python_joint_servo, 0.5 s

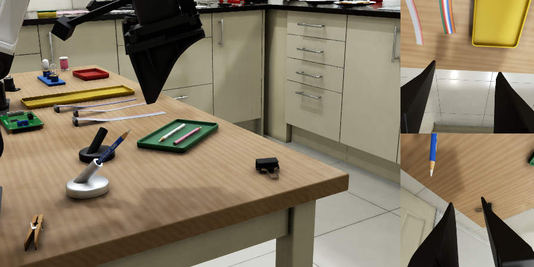R joints 5 -9 108 67 95 20, 306 -279 137, 24 -7 -97, 26 96 0, 34. L joints 0 23 78 78 89 2, 395 295 111, 1 -2 -100, -3 100 -2, 75. Camera 156 -947 291, 30 90 -30, 95 -32 -2
right.servo_j([0.086, -0.159, 1.892, 1.171, 1.661, 0.342])
right.gripper.move(0.034)
left.servo_j([0.001, 0.409, 1.367, 1.357, 1.553, 0.030])
left.gripper.move(0.075)

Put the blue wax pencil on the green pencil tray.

right.servo_j([0.353, -0.627, 2.289, 1.109, 1.942, 0.748])
